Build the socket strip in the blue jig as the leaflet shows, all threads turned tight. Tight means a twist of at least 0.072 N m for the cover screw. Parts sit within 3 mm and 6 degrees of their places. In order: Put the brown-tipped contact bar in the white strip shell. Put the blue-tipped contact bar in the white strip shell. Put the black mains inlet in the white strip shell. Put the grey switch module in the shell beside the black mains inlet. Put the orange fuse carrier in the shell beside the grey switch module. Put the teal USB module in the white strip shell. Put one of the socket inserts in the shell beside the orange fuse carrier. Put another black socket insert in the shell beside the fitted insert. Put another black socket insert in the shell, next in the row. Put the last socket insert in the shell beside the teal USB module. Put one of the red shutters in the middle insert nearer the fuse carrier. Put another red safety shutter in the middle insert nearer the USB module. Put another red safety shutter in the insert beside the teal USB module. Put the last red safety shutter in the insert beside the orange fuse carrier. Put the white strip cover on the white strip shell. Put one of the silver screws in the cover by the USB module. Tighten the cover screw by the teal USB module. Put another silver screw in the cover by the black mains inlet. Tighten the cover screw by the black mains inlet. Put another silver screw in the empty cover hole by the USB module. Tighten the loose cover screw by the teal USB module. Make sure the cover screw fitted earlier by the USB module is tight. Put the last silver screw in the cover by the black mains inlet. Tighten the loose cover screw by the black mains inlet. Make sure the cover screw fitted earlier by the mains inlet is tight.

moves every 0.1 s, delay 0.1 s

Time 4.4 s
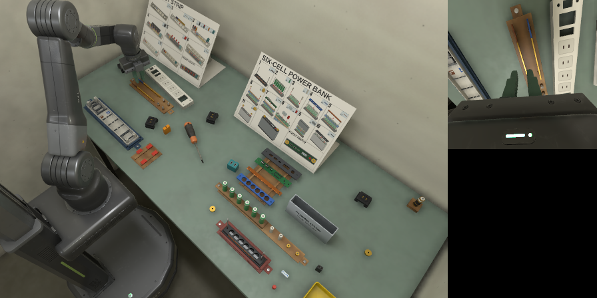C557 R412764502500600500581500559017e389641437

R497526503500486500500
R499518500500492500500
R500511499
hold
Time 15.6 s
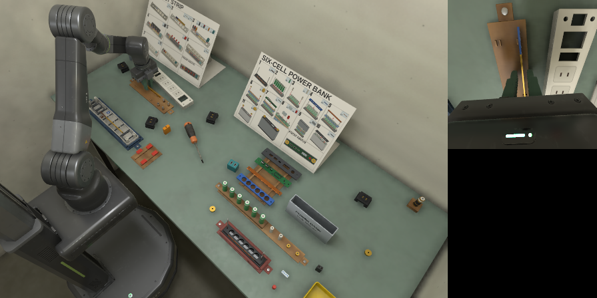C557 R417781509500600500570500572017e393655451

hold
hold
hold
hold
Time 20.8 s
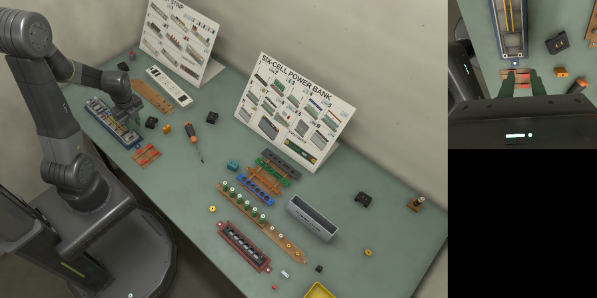C557 R416760437504600496568500573028e388623399

R546492465498499497500
R546493464498499497500
R546494464498499497500
R546495464497499498500
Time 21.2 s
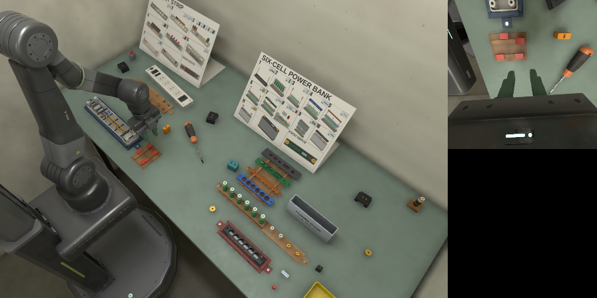C557 R438757420507600494567500575028e394622392

R546495464497498498500
R547496465498499497500
R546496465498499497500
R546497464498499497500
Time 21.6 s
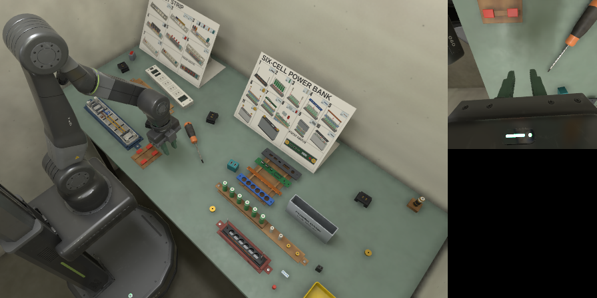C557 R457755405509599492566500576028e401622389

R547497464498499497500
R547497464498499497500
R546498465497499497500
R546499465497498497500
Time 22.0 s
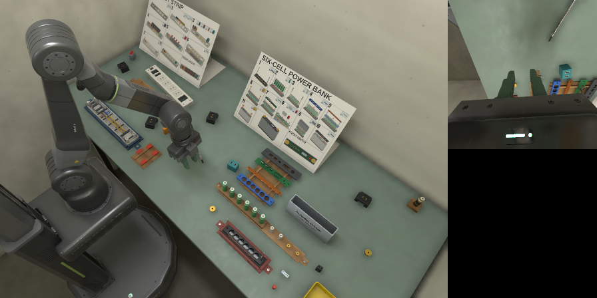C557 R474754392512599490565500576028e410624386

R547499465
R547499464498499498500
R546499464498499497500
R546500464498499497500
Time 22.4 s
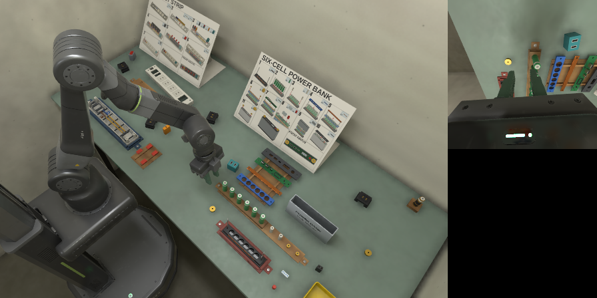C557 R496753375515598487563500578028e423628383

R546500465498499497500
R547501465498499497500
R546501465498499497500
R546502464498499498500
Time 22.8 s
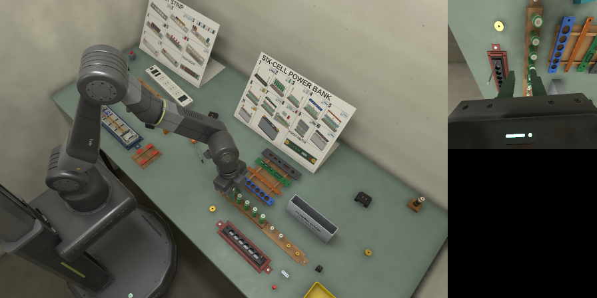C557 R515754359518597486562500579028e435633378

R546502465498499498500
R545502465498499497500
R544503465498499497500
R544504465498499497500
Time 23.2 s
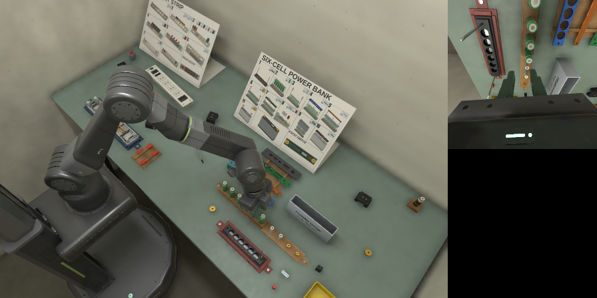C557 R535755344521596484561500580028e448642372

R545504465498498497500
R545505465
R545506466498499498500
R544508466498499497500
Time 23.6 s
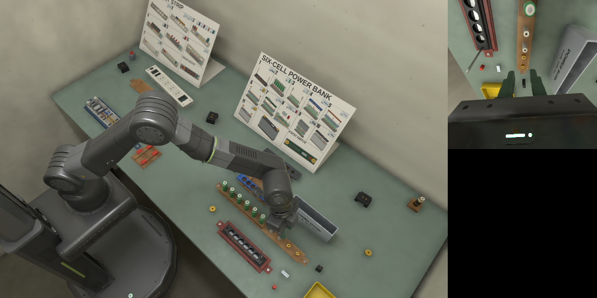C557 R552757331524596482559500581028e461654364

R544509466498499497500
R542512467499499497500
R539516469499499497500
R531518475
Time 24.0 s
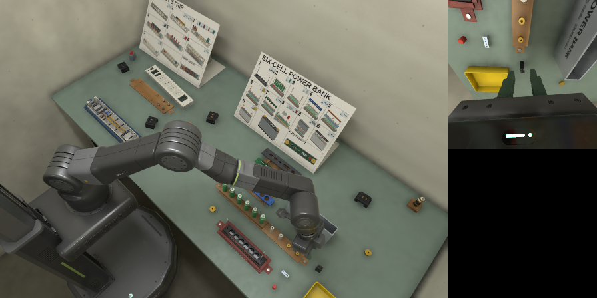C557 R573762315527594481558500582028e474673357

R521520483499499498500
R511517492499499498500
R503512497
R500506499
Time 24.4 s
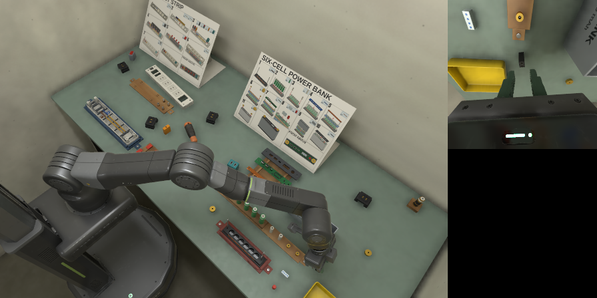C557 R581770308529594480557500582028e481689353

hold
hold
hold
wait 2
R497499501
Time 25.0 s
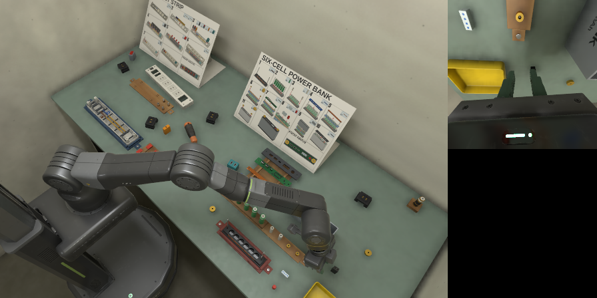C557 R581771308529593480557500582028e481690352

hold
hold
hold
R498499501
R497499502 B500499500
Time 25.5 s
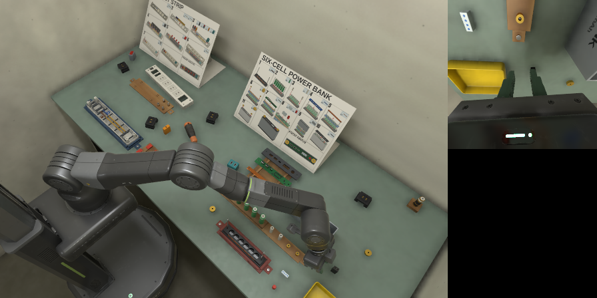C557 R581771308529593480557500582028e481689353

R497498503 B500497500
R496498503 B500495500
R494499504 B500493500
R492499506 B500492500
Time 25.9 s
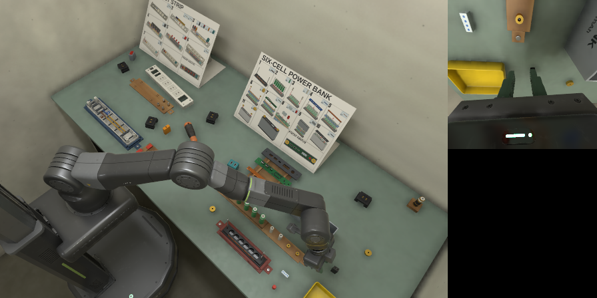C557 R581771309529593480557500582028e482688352

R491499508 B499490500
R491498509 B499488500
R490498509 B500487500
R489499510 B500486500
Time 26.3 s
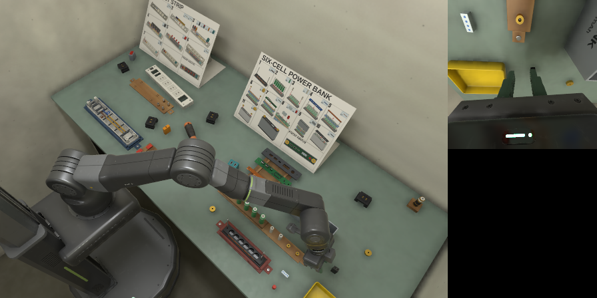C557 R581771308529593480557500582028e483683351

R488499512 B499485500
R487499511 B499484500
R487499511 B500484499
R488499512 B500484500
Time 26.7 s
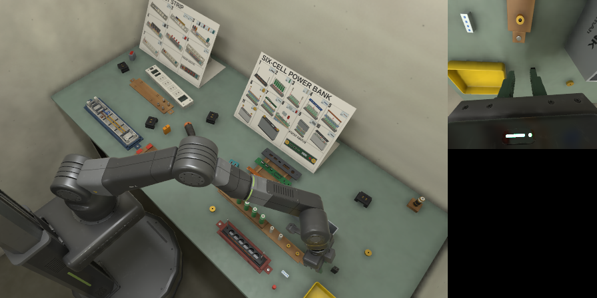C557 R581771309529593480557500582028e484677349

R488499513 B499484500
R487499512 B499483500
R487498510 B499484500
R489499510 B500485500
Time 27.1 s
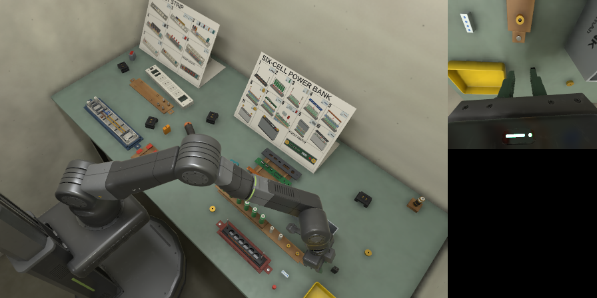C557 R581771309529593480557500582028e487672346

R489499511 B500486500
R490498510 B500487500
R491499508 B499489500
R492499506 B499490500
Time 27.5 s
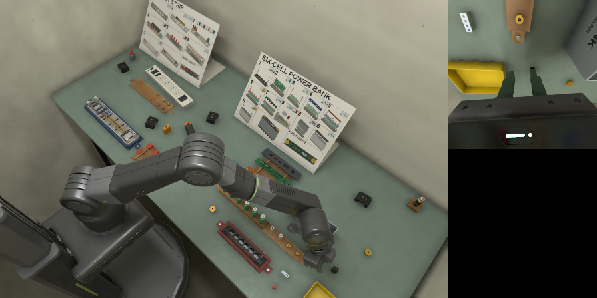C557 R581771309529593480557500582028e489668344

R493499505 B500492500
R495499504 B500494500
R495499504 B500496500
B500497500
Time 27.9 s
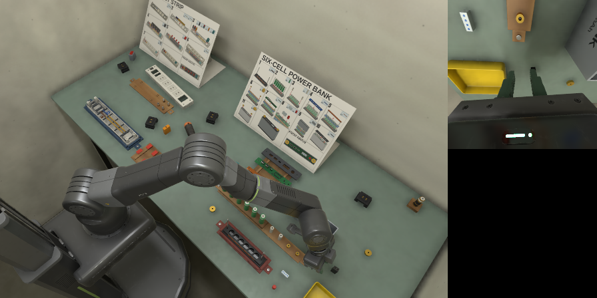C557 R581772308529593480557500582028e490666343

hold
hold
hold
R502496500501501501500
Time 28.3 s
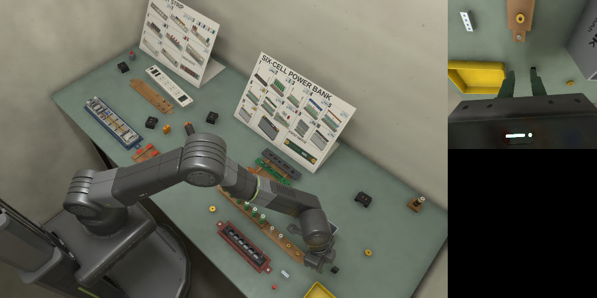C557 R581771308529593480557500582028e490665343

R507494499502501503500
R516494499504502506500
R524495499506503508500
R525497499506503508500
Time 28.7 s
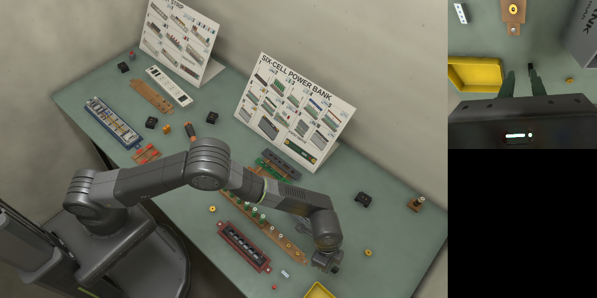C557 R586769308523596483559500581028e493669342

R519500499505503506500
R510504500
R502506500
R499504500500500500500
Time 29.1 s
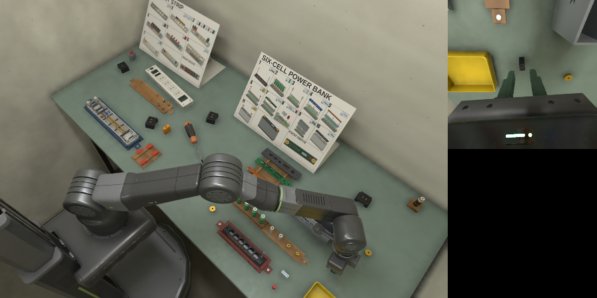C557 R593771308515598488562500579028e500683340

hold
hold
hold
R499506500
R499513499500499500500
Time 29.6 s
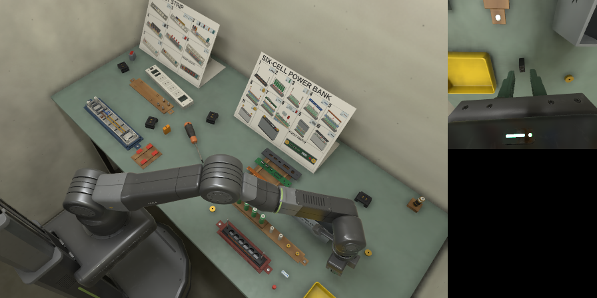C557 R593772308515598488562500579028e500684340

R499514499
R499509500
R499507500
R499506500
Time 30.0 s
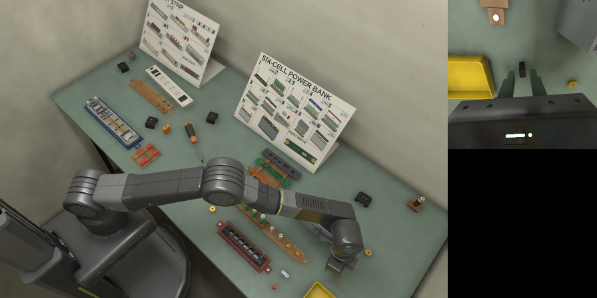C557 R594777307515598488561500579028e502687340

R499503500
hold
R498499500500500500472
hold
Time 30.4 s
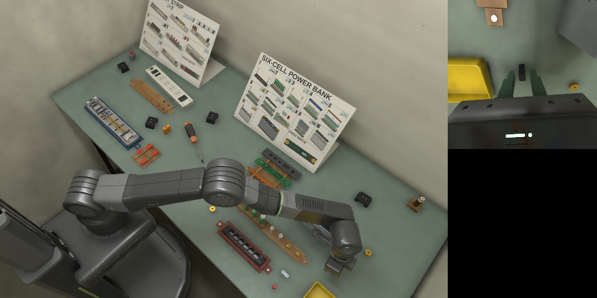C557 R594779308515598488561500579028e502688340

hold
hold
hold
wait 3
R499495500
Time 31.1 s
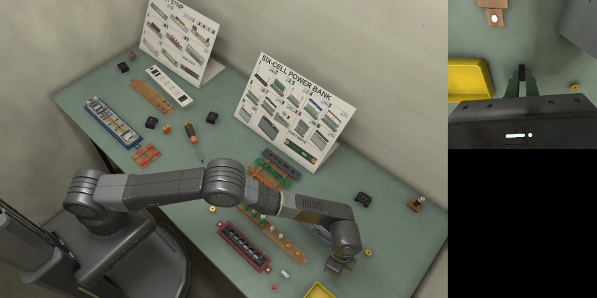C557 R594779307515598488561500579011e502688340

R498491501
R496484503500499499500
R491479506500497499500
R481474513500495500500
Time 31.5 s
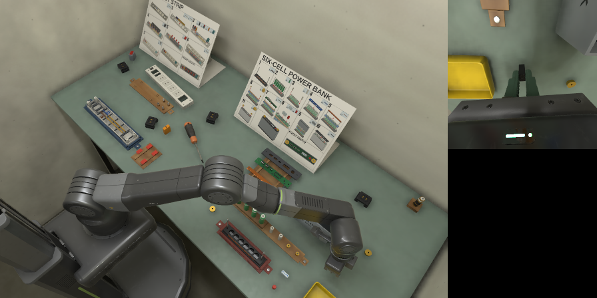C557 R593775308516598489560500580011e501685340

R470473521500494501500
R462474528500493500500
R458477531500492500500
R455481533500492500500
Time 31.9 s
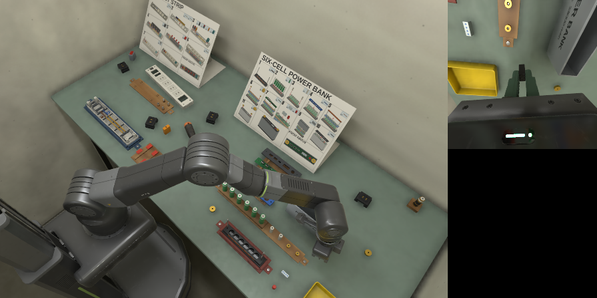C557 R580764318517598490552500585011e492668344

R454484534500492501500
R454486534500492501500
R454487534501492501500
R453488534501492500500
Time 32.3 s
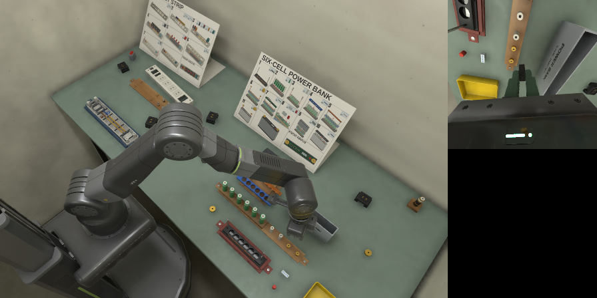C557 R561758332518598492542500591011e477650351

R453489534500492500500
R453490534500492501500
R453491534500492501500
R453492535500492501500
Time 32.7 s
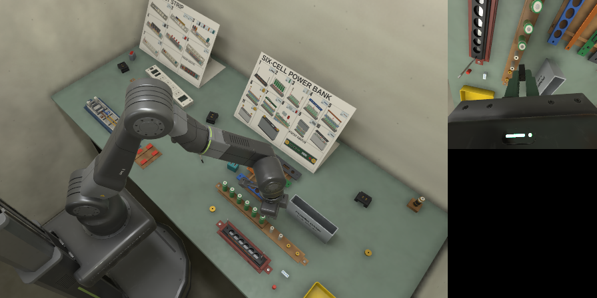C557 R542754347518598494531500595011e462638357

R453493535500492500500
R453493535501492500500
R453493534501492500500
R453494534500492501500
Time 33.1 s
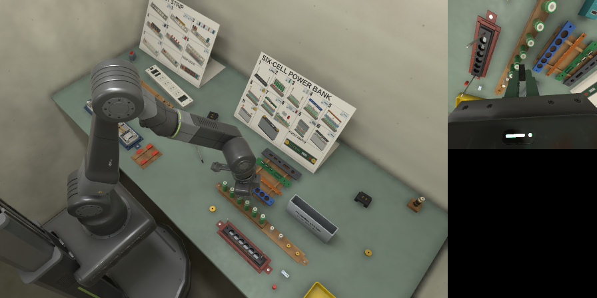C557 R522751362519598496519500598011e447629362

R453495535500493501500
R453495535501493500500
R453495535501492500500
R453496535500492501500
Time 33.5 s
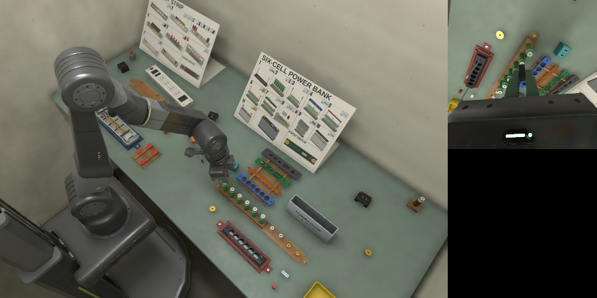C557 R502749377520598498508500600011e431624365

R454497536500492501500
R453497536501492501500
R453497535501492500500
R453497535501492500500
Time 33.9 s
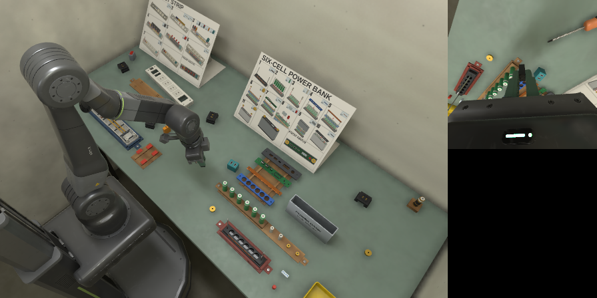C557 R482748392519598500496501600011e418621365

R453498535501492501500
R454499536501492501500
R454499536500492501500
R453499536500492501500
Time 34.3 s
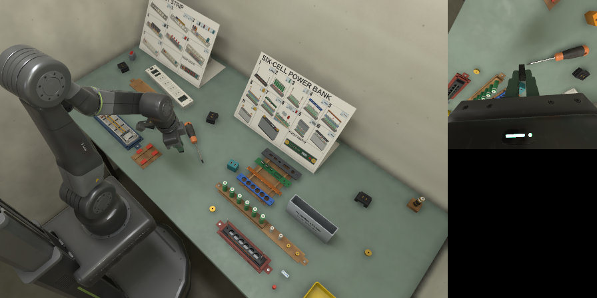C557 R463747406520598503484501599011e409620363

R453499536501492501500
R454500536501492501500
R454500536501492501500
R453501536500492501500
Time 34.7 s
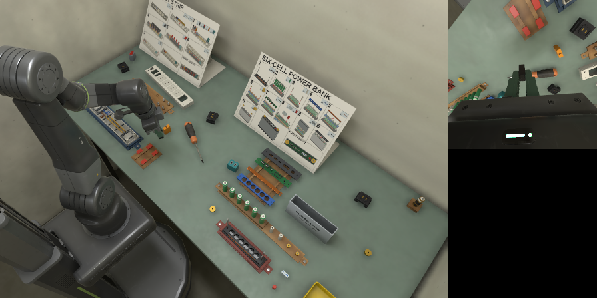C557 R443747421519598505473501596011e405620364

R453501536500492501500
R453502537500492501500
R453502536501492501500
R453503536500492501500
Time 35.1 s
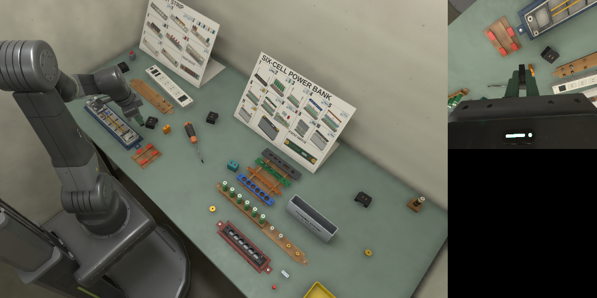C557 R423747436519598507461501592011e401621371

R453503536500492501500
R453504537500492501500
R453504536501492501500
R453505536501492501500
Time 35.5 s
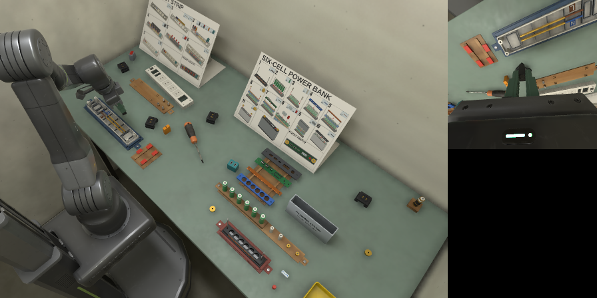C557 R403749451518598509451501587011e394624382

R454506536500492501500
R454507536500492501500
R454508535500492501500
R454510534500492501500
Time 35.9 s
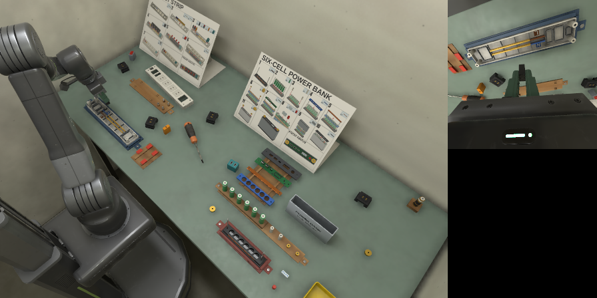C557 R383752466516598511441501581011e385629393

R455513534501492501500
R458517532501493501500
R463520528500493501500
R474521520500494500500
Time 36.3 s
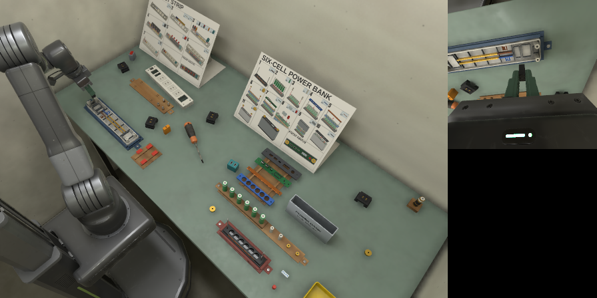C557 R367757479514598512433501574011e374638405

R485521512501496500500
R494516505501498501500
R499511501
hold
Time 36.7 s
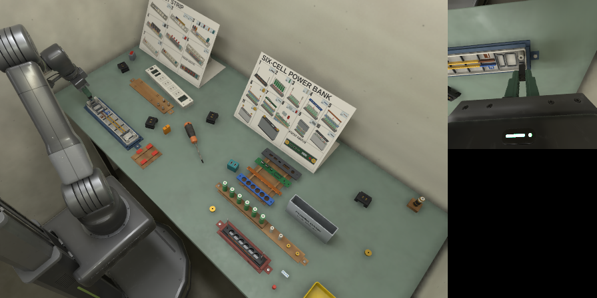C557 R358766485513598513428500570011e368645412

R501501499
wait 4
R502500499
hold
R502500499
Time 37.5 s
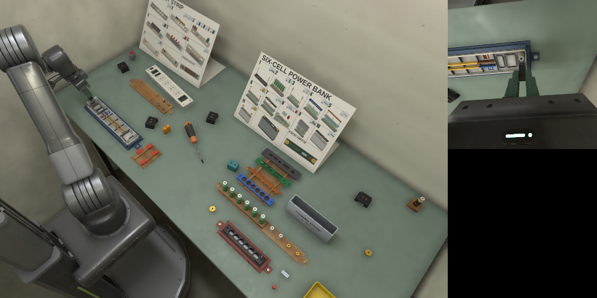C557 R359767485513598513429500570011e368645413

hold
hold
R501506499
R501512499
R501516499
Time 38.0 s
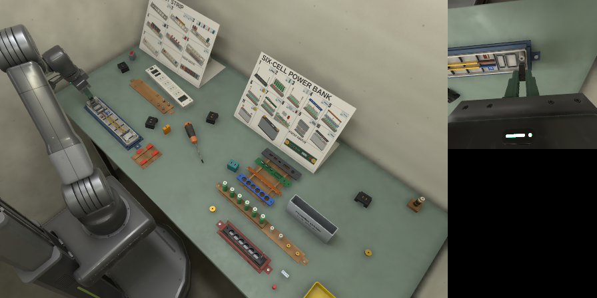C557 R359768485513598513429500570011e368646414

R500515499
R500511499
R501507499
R501506499
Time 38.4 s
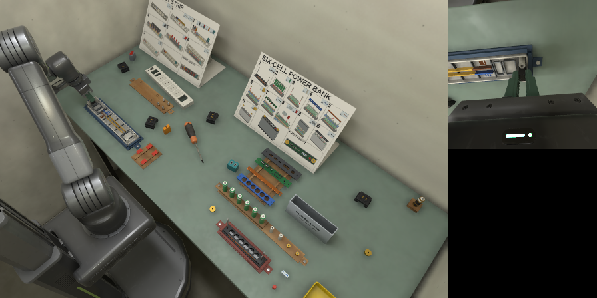C557 R359774485513598513429500570011e366649417

R501506499
hold
hold
R500500499500500499510
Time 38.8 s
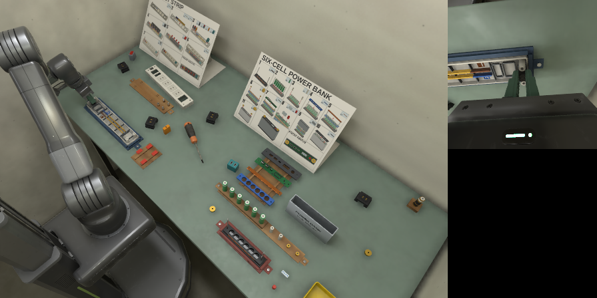C557 R359777485513598513429500570011e366650418

hold
hold
hold
R501498499
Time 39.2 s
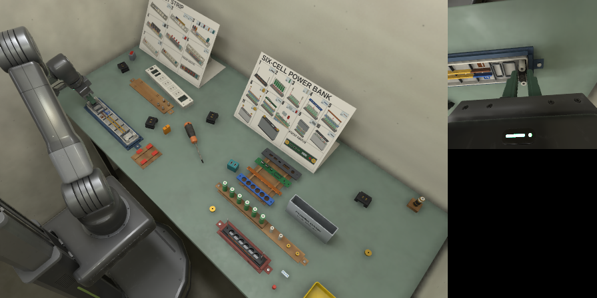C557 R359777485514598513429501570021e365650418

R501487499
R502476501500501501527
R510472510498506503500
R520476520496513505500
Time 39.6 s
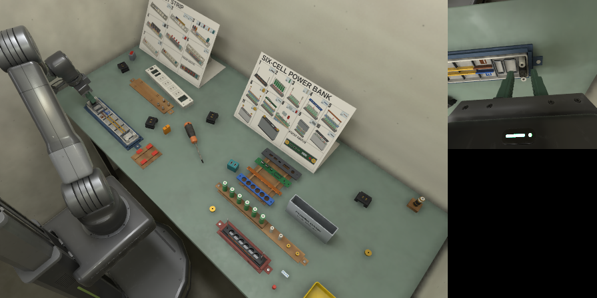C557 R359774485514598513429501570031e367647415

R528483530495517506500
R533488534495518507500
R535491536495519507500
R535493536496519508500
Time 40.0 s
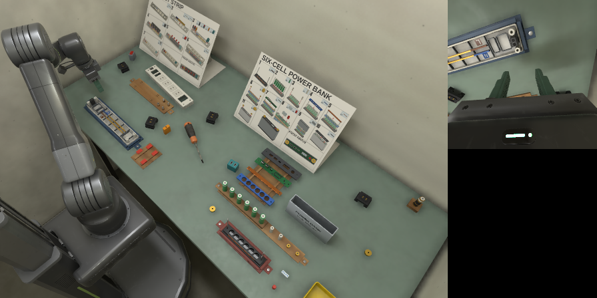C557 R368765494508600506443500582048e376649421

R534495537497519508500
R535496537498519508500
R534497537498519508500
R534498538498519509500
